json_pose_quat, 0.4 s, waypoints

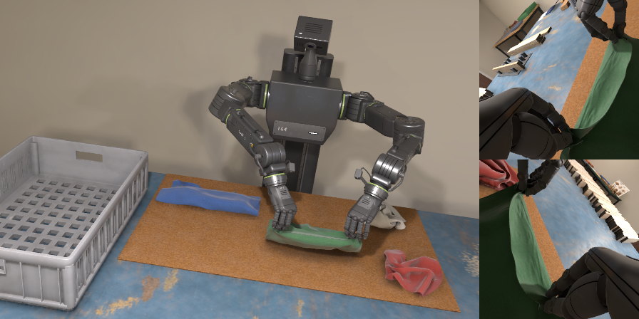R 688 -29 91, 0 -1 -100, 81 59 0, 0, tips 13 31 105, 18 42 105, 3 41 107, -11 39 103, -23 40 91. L 701 158 106, 0 0 -100, -81 59 0, 0, tips 16 -39 103, 19 -50 105, 5 -40 106, -10 -38 102, -23 -40 92. Base. Camera 1856 -92 807, -91 -6 -41, -11 99 10
{"right": {"position": [0.688, -0.029, 0.091], "rotation": [0.000, 0.455, 0.890, -0.003], "gripper": 0.000, "thumb": [0.013, 0.031, 0.105], "index": [0.018, 0.042, 0.105], "middle": [0.003, 0.041, 0.107], "ring": [-0.011, 0.039, 0.103], "little": [-0.023, 0.040, 0.091]}, "left": {"position": [0.701, 0.158, 0.106], "rotation": [0.002, 0.455, -0.890, 0.001], "gripper": 0.000, "thumb": [0.016, -0.039, 0.103], "index": [0.019, -0.050, 0.105], "middle": [0.005, -0.040, 0.106], "ring": [-0.010, -0.038, 0.102], "little": [-0.023, -0.040, 0.092]}, "base": [0.000, 0.000, 0.000]}

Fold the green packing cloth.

{"right": {"position": [0.697, -0.030, 0.083], "rotation": [0.000, 0.463, 0.886, -0.003], "thumb": [0.015, 0.056, 0.095], "index": [0.017, 0.028, 0.099], "middle": [0.004, 0.033, 0.102], "ring": [-0.010, 0.039, 0.102], "little": [-0.023, 0.040, 0.092]}, "left": {"position": [0.710, 0.158, 0.097], "rotation": [-0.001, 0.462, -0.887, 0.000], "thumb": [0.015, -0.054, 0.096], "index": [0.017, -0.040, 0.102], "middle": [0.004, -0.033, 0.102], "ring": [-0.010, -0.039, 0.102]}}
